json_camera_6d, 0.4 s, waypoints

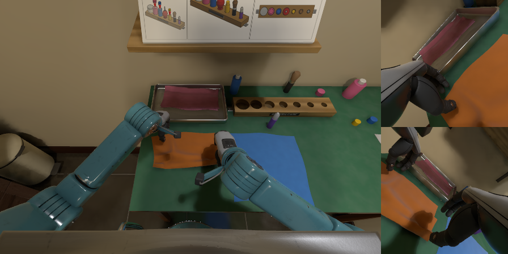R 91 81 570, 0 41 91, 1 -91 41, 50, tips 15 14 124, 21 79 125, 4 79 126. L -97 27 661, -1 64 77, -8 77 -63, 30, tips 15 -26 124, 21 -74 126, 4 -68 125. Base. Head 0 57. Camera 1361, 0 -54 -84
{"right": {"position": [0.091, 0.081, 0.570], "rotation": [-1.000, -0.011, 0.008, 0.013, -0.910, 0.414], "gripper": 0.050, "thumb": [0.015, 0.014, 0.124], "index": [0.021, 0.079, 0.125], "middle": [0.004, 0.079, 0.126]}, "left": {"position": [-0.097, 0.027, 0.661], "rotation": [0.997, 0.070, -0.043, -0.082, 0.768, -0.635], "gripper": 0.030, "thumb": [0.015, -0.026, 0.124], "index": [0.021, -0.074, 0.126], "middle": [0.004, -0.068, 0.125]}, "base": [0.000, 0.000, 0.000], "head": [0.000, 1.000]}

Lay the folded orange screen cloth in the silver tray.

{"right": {"position": [0.090, 0.080, 0.571], "rotation": [-1.000, -0.011, 0.009, 0.014, -0.911, 0.412], "gripper": 0.050, "thumb": [0.016, 0.014, 0.124], "index": [0.021, 0.079, 0.125], "middle": [0.004, 0.079, 0.125]}, "left": {"position": [-0.101, 0.022, 0.650], "rotation": [0.998, 0.053, -0.028, -0.059, 0.798, -0.600], "gripper": 0.035, "thumb": [0.015, -0.022, 0.124], "index": [0.021, -0.071, 0.125], "middle": [0.004, -0.072, 0.125]}, "base": [0.000, 0.000, 0.000], "head": [0.002, 1.000]}
